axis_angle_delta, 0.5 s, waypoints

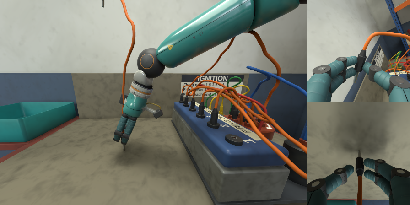R 505 68 892, 11 38 -92, -99 12 -7, 17, tips 0 -17 145, 12 17 146, -12 17 146. L 586 124 1325, 45 -89 -1, -74 -37 -56, 8, tips 0 15 145, 12 -10 146, -12 -11 146. Base. Head -4 13. Camera 201 -7 1071, 97 -7 -23, -7 -100 0

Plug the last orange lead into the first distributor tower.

right position: 0.0 -0.2 0.0; rotation: -1.00 0.09 0.01 1.2; gripper: 1.8; thumb: 0.0 0.1 0.0; index: 0.0 0.0 0.0; middle: 0.0 0.1 0.0
left position: 0.0 0.0 0.0; rotation: -0.57 0.82 -0.02 0.1; gripper: 0.0; thumb: 0.0 -1.3 -0.6; index: 0.0 1.0 -0.4; middle: 0.0 1.0 -0.4
base: 0.0 0.0 0.0
